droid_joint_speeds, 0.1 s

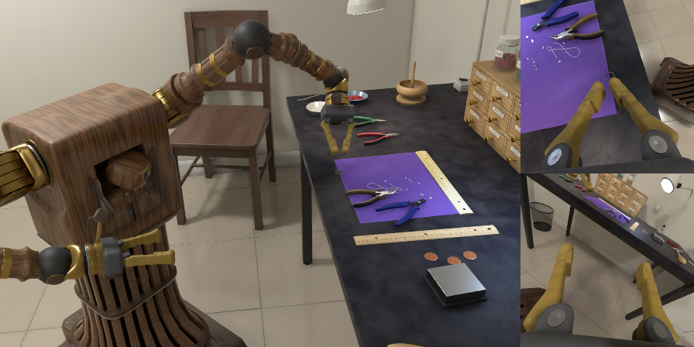R joints 124 62 32 139 99 -22 -30, 376 -91 791, 41 90 -16, 91 -38 19, 100. L joints 133 13 -55 93 75 -86 49, 450 463 802, 45 -55 -70, -70 -70 11, 8. Torso joints 142. Camera 1104 -553 1434, -59 63 -50, 75 66 -6

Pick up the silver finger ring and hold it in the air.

[0.00, 0.00, 0.00, 0.00, 0.00, 0.00, 0.00, 0.00, 0.00, -0.06, 0.06, 0.09, 0.10, 0.11, -0.11, 0.91, -0.001]
